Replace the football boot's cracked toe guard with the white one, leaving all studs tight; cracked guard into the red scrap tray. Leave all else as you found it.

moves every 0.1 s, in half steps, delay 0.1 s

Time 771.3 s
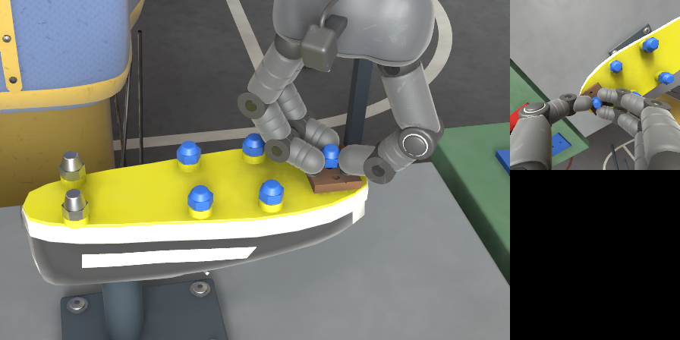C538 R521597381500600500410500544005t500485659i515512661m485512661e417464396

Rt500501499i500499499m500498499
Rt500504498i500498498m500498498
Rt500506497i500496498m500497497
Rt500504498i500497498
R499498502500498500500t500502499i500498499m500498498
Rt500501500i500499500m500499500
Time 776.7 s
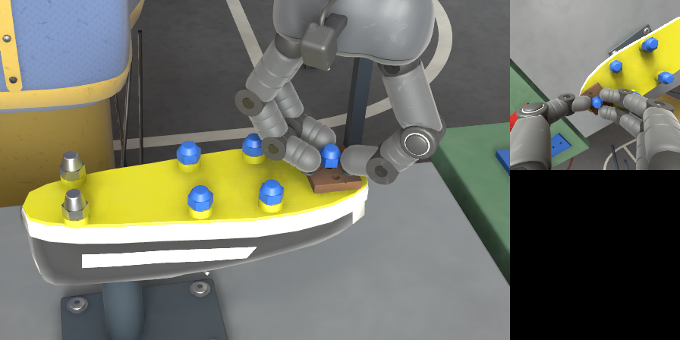C538 R521597380500600500411500545009t500484659i515515660m485515661e417464396

Rt500503500i500495500m500494500
Rt500499499i500494499m500494499
Rt500500499i500499499m500498499
Rt500503498i500498499m500498498
R502498501500498500500t500505497i500498498m500497497
Rt500505497i500497498m500496497
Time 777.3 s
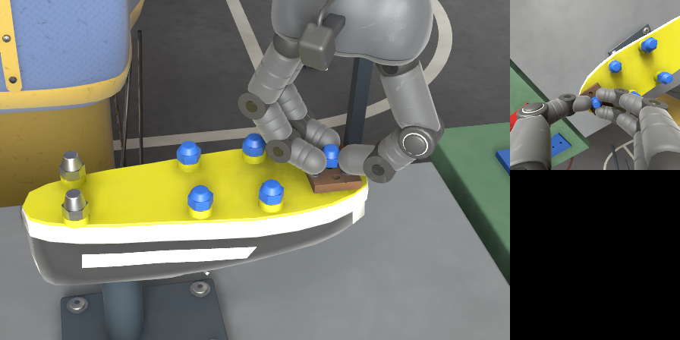C538 R520597381500600500411500545005t500484659i515511661m485512661e416464396

R500496503500498500500t500503498m500497498
R499496502t500501500i500499500m500499500
Rt500498501i500501501m500501501e503498505
Rt500497500i500503500m500502500
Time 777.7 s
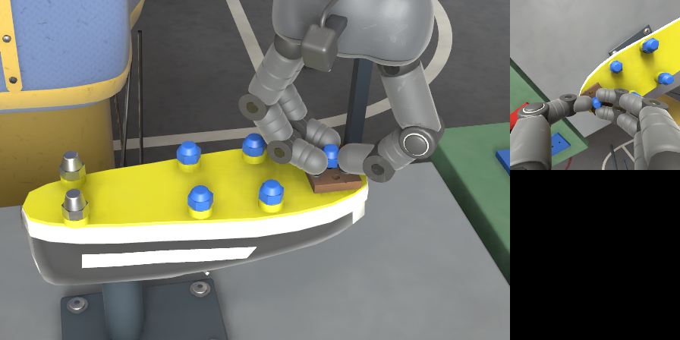C538 R521597380500600500410500544004t500485659i515511660m485512661e417463397

Rt500496500i500504500m500504500
Rt500495500i500505500m500505500
Rt500495500i500509500m500509499
Rt500497500i500506500m500506499
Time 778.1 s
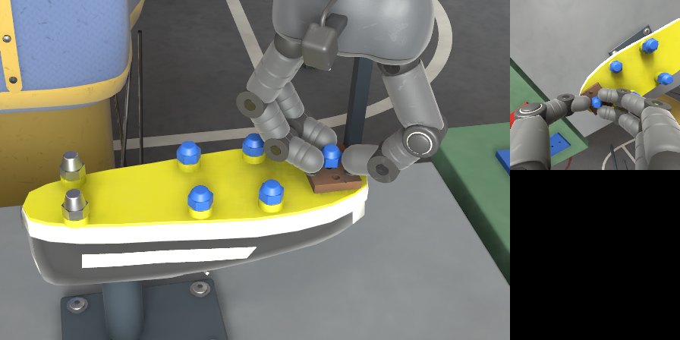C538 R521597380500600500410500544012t500481659i515514661m485516661e417463397

R500498503
Rm500501500
Rm500499500
hold
Ri500500499
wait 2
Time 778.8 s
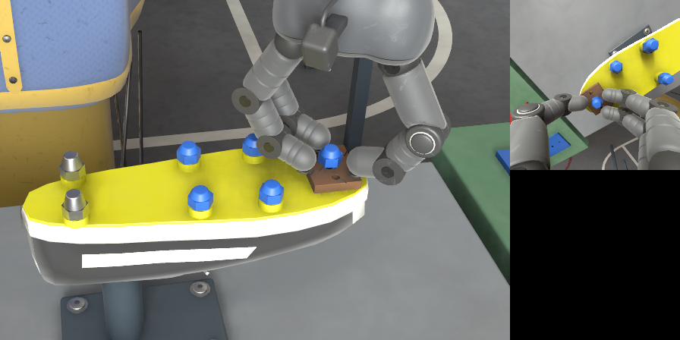C538 R521597380500600500410500544020t500478659i515520660m485520660e417463397

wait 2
R498500503500502500500t500504500i500496500m500496500
Rt500505500i500495500m500495500
Rt500505500m500495500
Rt500504500i500495500m500495500
Rt500503500i500495500m500495500
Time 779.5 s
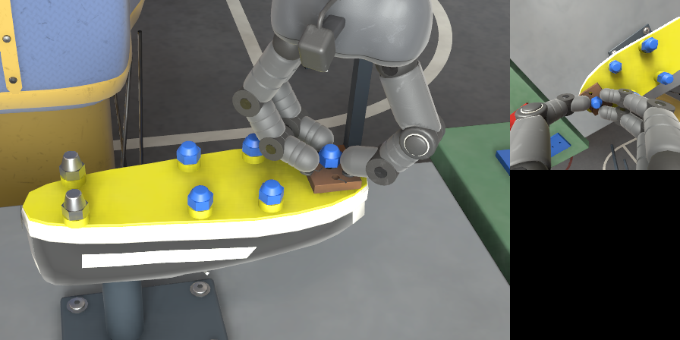C538 R520597381500600500410500544011t500483659i515516660m485516660e417463397

Rt500498500i500495500m500495500
Ri500495500m500495500
Ri500495500m500494499
Rt500502499i500500499m500499499
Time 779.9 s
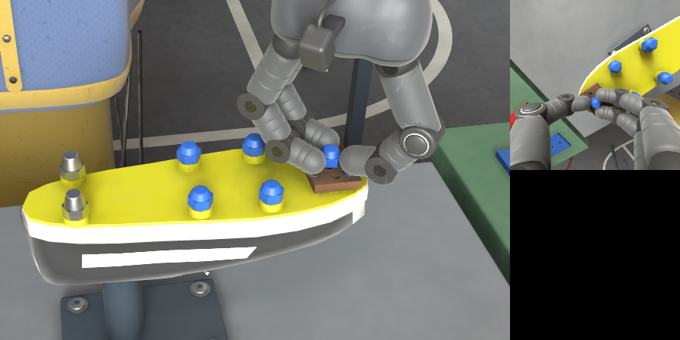C538 R520597381500600500410500544007t500482659i515510660m485511661e417463397

R502498501t500504498i500500498m500499498
R502498501500498500500t500506498i500498498m500498498
Rt500504498i500498499
Rt500499500i500499500m500499500
Rt500497501i500501501m500500501
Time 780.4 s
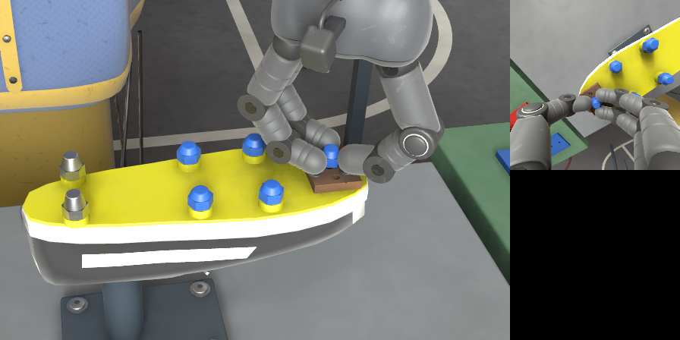C538 R520597381500600500410500544005t500483658i515510660m485511660e417463397

Rt500496500i500502500m500502500
Rt500495500i500504500m500503500
R502498501t500495500i500505500m500505500
Ri500509500m500510500
Rt500499500i500507500
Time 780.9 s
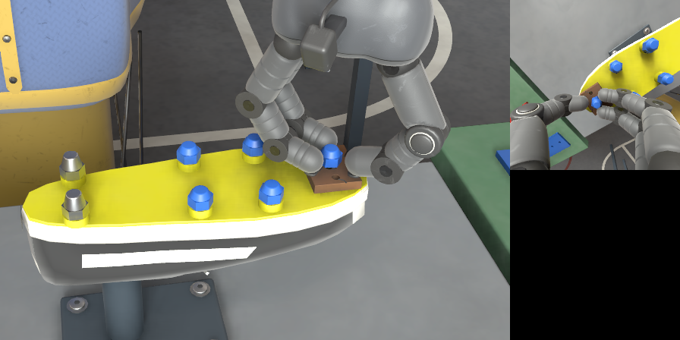C538 R521597381500600500410500544015t500478658i515515660m485515661e417463397

Rt500501500m500504499
Rt500501500
Rm500499500
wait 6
R499498502500502500500t500504500i500496500m500496500
Rt500505500i500495500m500495500
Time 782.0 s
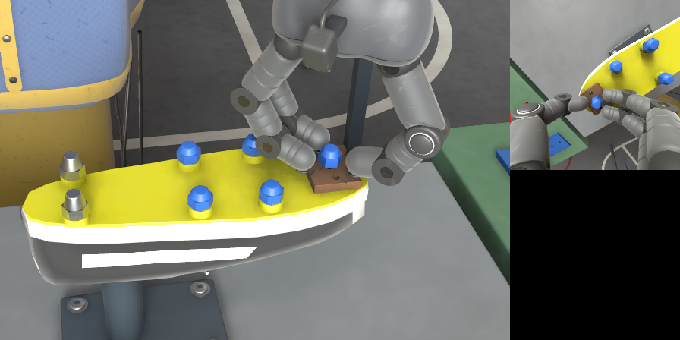C538 R521597381500600500410500544020t500478658i515521660m485521660e417463397

Rm500495500
Rt500503500i500495500m500495500
Rt500503500i500495500m500495500
Rt500503500i500495500m500495500
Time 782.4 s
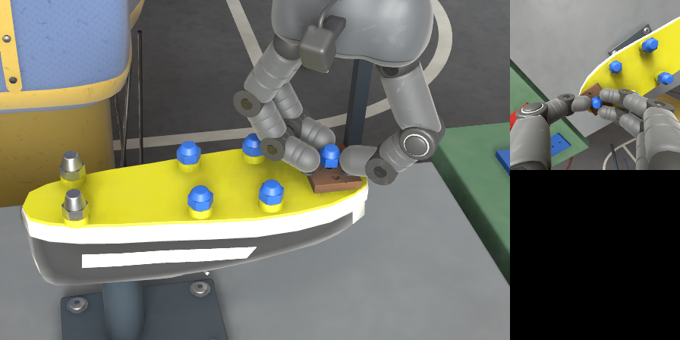C538 R520597381500600500410500544010t500483658i515516660m485515660e417463397

Rt500499500i500495500m500495500
Ri500495500m500494499
Rt500501499i500500499m500499499
Rt500504498i500500499m500498498
R502498501t500506497i500499498m500497497
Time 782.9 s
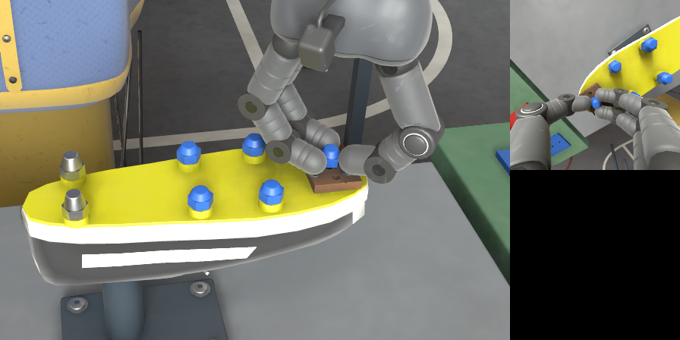C538 R520597381500600500410500544005t500483659i515510660m485511661e416463397

R500498503500498500500t500504498i500498499m500497498
Rt500501500i500499500m500499500
Rt500497501i500501501m500501501
Rt500496500i500502500m500502500
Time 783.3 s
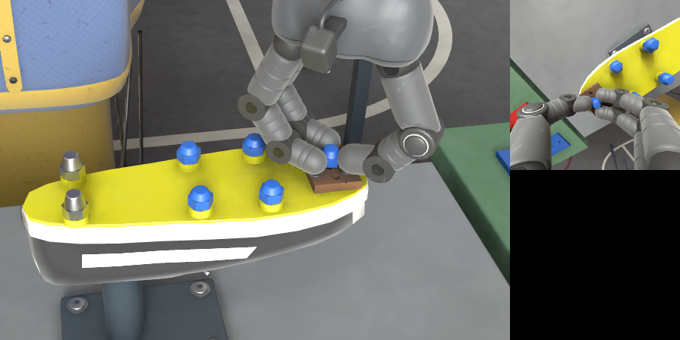C538 R521597381500600500410500544005t500484658i515511660m485512661e417463397

Rt500495500i500504500m500504500
Rt500495500i500505500m500505500
Ri500509500m500509500
Ri500506500m500506500
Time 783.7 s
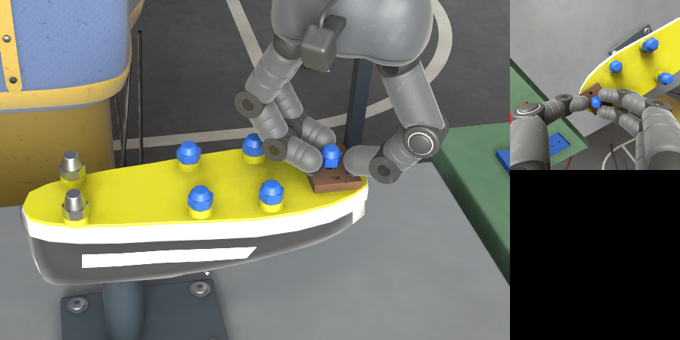C538 R520597381500600500410500544015t500479658i515515660m485516661e417463397

hold
hold
hold
Rt500501500
Rm500500499
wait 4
R502498501498502499500t500504500i500496500m500496500
Rt500505500i500495500m500495500
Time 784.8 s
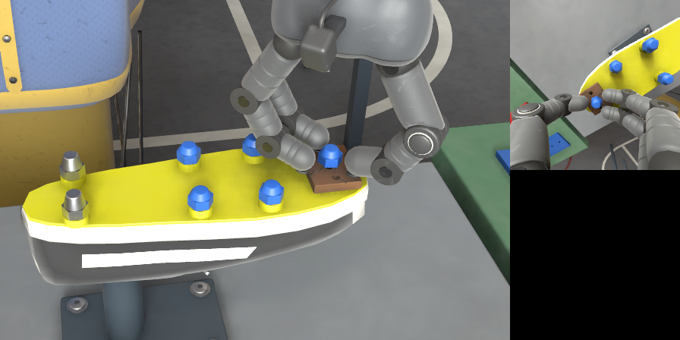C538 R521597381500600500410500544020t500478658i515520660m485521660e416463397

Ri500495500
Rt500503500i500495500m500495500
Rt500503500i500495500m500495500
Rt500503500i500495500m500495500
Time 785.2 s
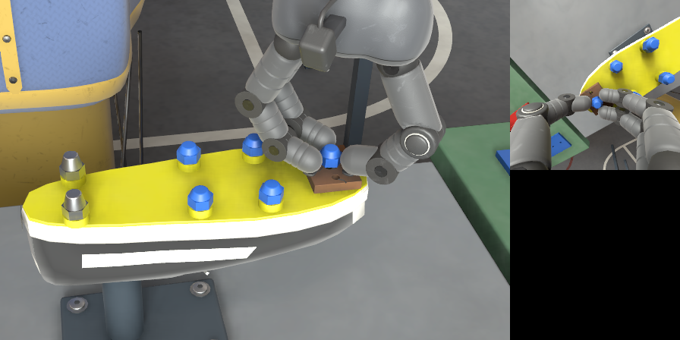C538 R521597381501600500410501544010t500483658i515515660m485515660e416463397

Rt500504500i500498500m500495500
Rt500499500i500501500m500495500
R499498502m500495500
Rt500502499i500497499m500499499
R500498500499498502500t500504498i500496498m500498498
Rt500505497i500495498m500498497
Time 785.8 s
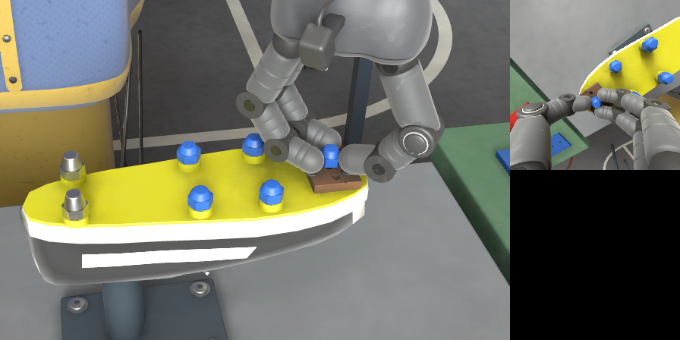C538 R521597381501600500410501544006t500484659i515513660m485511661e416463397

Rt500502498i500500499m500500498
Rt500496500i500505500m500505500
Rt500493500i500509500m500508500
Rt500493500i500509500m500508500
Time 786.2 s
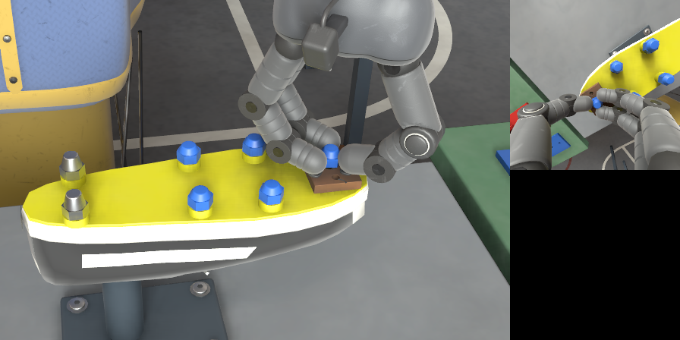C538 R521597380500600499410500543006t500484658i515512660m485513660e417463397

Ri500506500m500507500
Ri500502500m500503500
hold
Rm500499500
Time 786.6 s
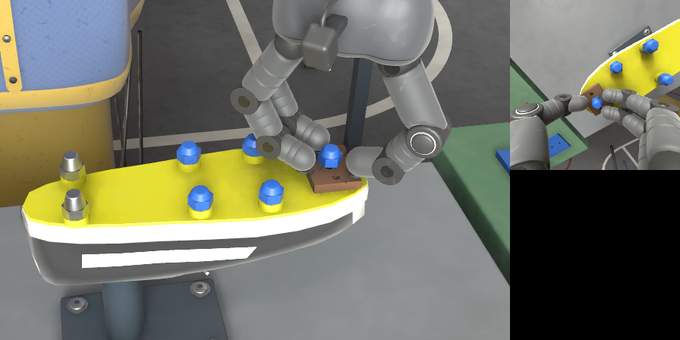C538 R521597380500600499410500544021t500477658i515521660m485521660e417463397

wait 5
R499498504500502500500
Rt500504500i500496500m500496500
R499498504500502500500t500505500m500495500
R500498503i500495500m500495500
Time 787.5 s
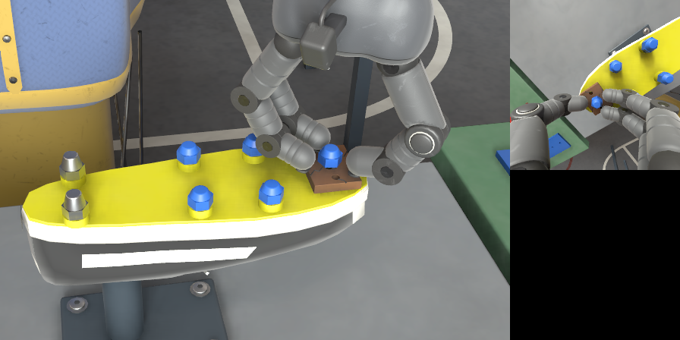C538 R521597381500600500410500544019t500478658i515520660m485520660e417463397

Rt500503500i500495500m500495500
Rt500503500i500495500m500495500
Rt500503500i500495500m500495500
Rt500504500i500495500m500495500
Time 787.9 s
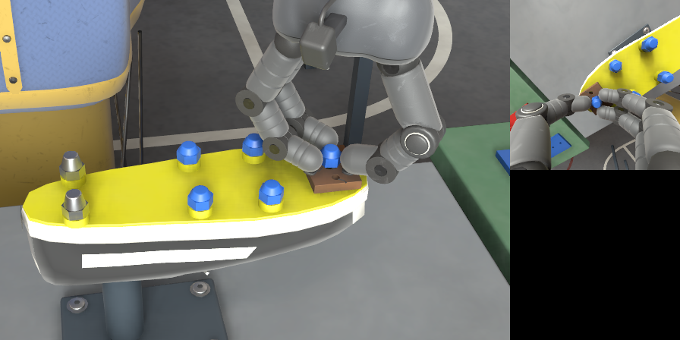C538 R521597381500600500411500545007t500483658i515513660m485513660e417463397

Rt500499500i500501500m500495500
Rt500500499i500499499m500499499
R499498502500498500500t500502498i500498498m500499498
Rt500503498m500499498
R500498503500498500500t500502499i500498499m500499499
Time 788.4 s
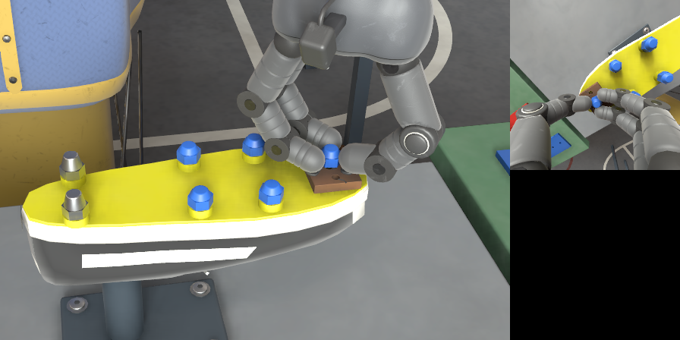C538 R521597381500600500410500544005t500484658i515512660m485511660e417463397

Rt500501500i500499500m500499500
Rt500499501i500501501m500501501
Rt500497500i500503500m500502500
Rt500496500i500504500m500504500
Rt500495500i500505500m500505500
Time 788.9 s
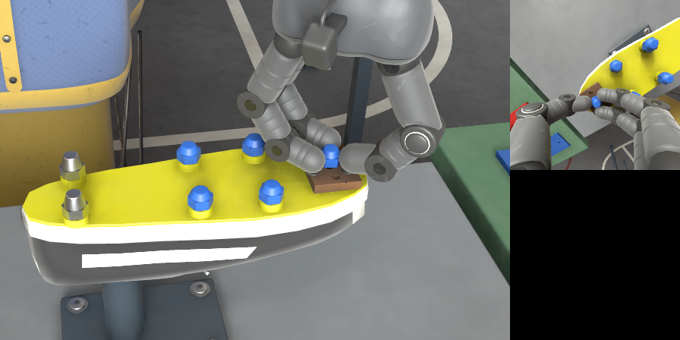C538 R521597381500600500410500543007t500483658i515513660m485511660e417463397

Ri500507500m500509500
Ri500505500m500507500
Rm500504500
hold
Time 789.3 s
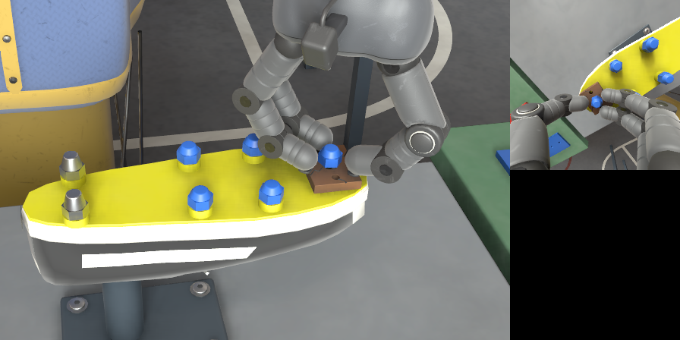C538 R521597381500600500410500543019t500478658i515520660m485519660e417463397

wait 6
R500498500
R498498499500502500500t500505500i500496500m500496500
Rt500506500i500495500m500495500
R499498502500502500500i500495500m500495500
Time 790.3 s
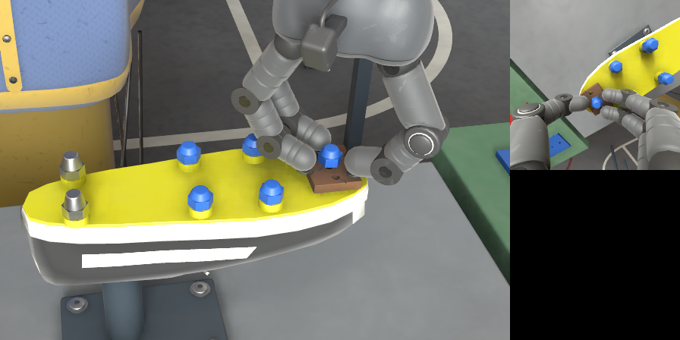C538 R521597380500600500410500544016t500480658i515519660m485519660e417463397

Rt500504500i500495500m500495500
Ri500495500m500495500
Rt500498500i500495500m500495500
Ri500495500m500494500
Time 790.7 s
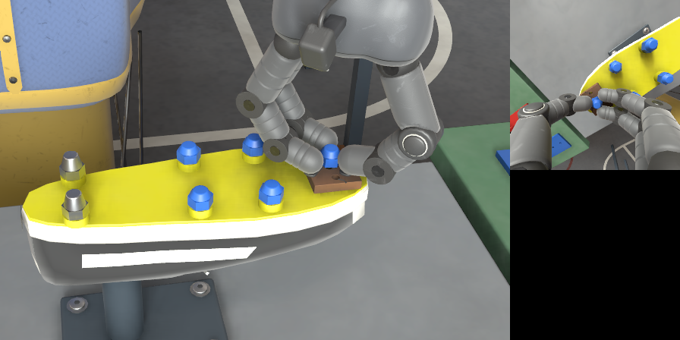C538 R521597380500600500411500545006t500484659i515512660m485513661e417463397

Ri500495500m500494499
Rt500502500i500500499m500499499
R502498501500498500500t500504499i500499499m500498498
Rt500506498i500498498m500497497
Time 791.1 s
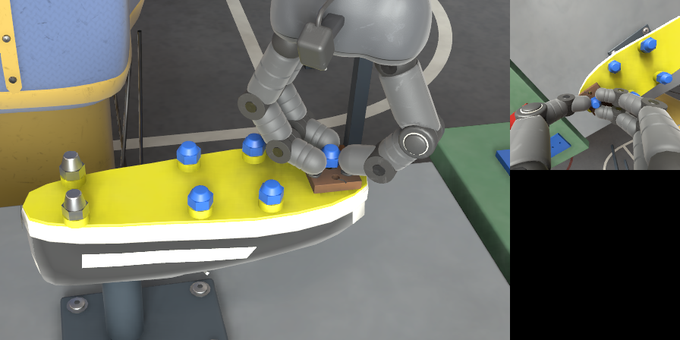C538 R520597381500600500410500545006t500483659i515510660m485511661e417463397

R502498501500498500500t500503498m500497498
Rt500500499i500499500m500499500
Rt500497500i500501500m500501500
Rt500496500i500502500m500502500
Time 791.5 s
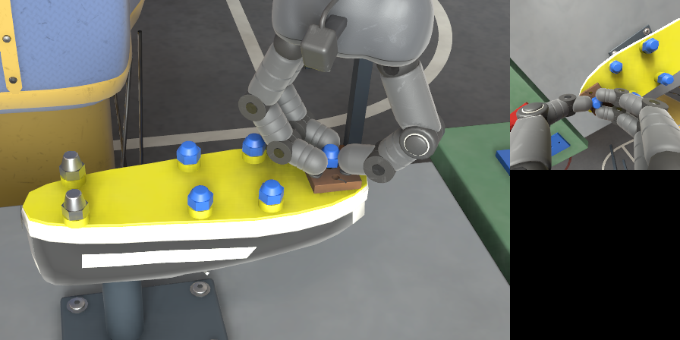C538 R521597381500600500410500543005t500484658i515510660m485512661e417463397

Rt500495501i500504500m500503500
Rt500495500i500505500m500504500
Ri500510500m500509500
Rt500499500i500507500m500509499
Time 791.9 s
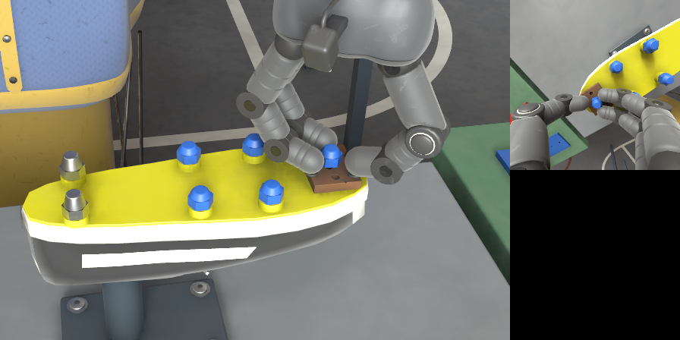C538 R521597380500600500410500543015t500478658i515515660m485515661e417463397

Rm500505499
Ri500501500m500501499
Rm500499500
hold
Rm500499500
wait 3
R499498502500502500500
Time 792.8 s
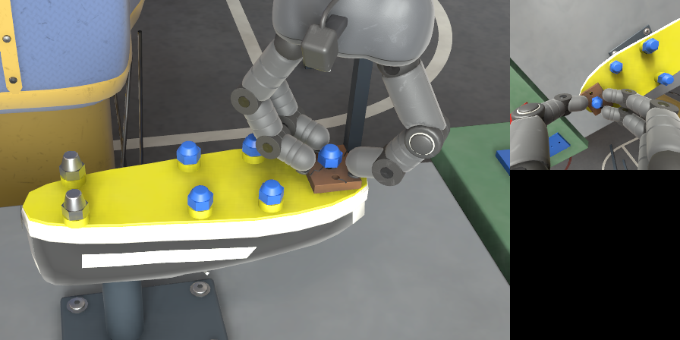C538 R521597380500600500410500543021t500478659i515521660m485521660e417463397

Rt500504500i500496500m500496500
R500498503500502500500t500505500i500495500m500495500
Ri500495500
Rt500503500i500495500m500495500
